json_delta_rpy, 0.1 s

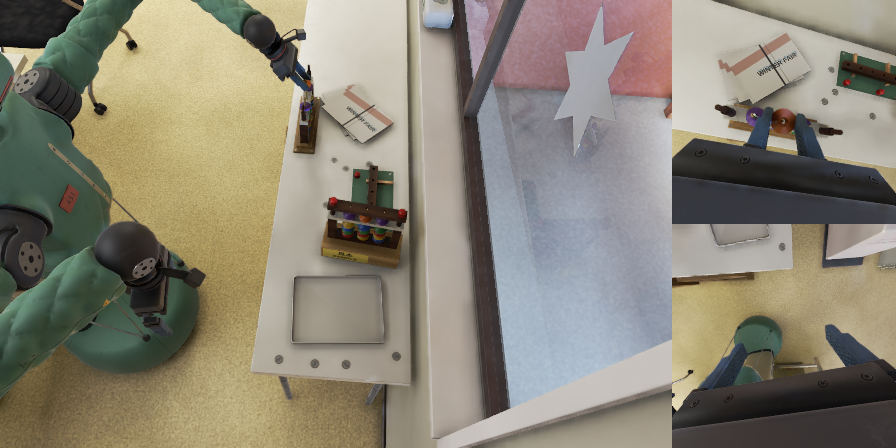R 470 -402 385, 0 0 -100, 0 -100 0, 110. L 771 347 194, 57 -9 -82, -16 -99 0, 31. Base. Camera 731 -736 1221, 7 49 -87, 99 -10 3

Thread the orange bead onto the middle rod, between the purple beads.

{"left": {"position": {"x": 0.6, "y": 0.0, "z": -4.7}, "grip": 0.01}}
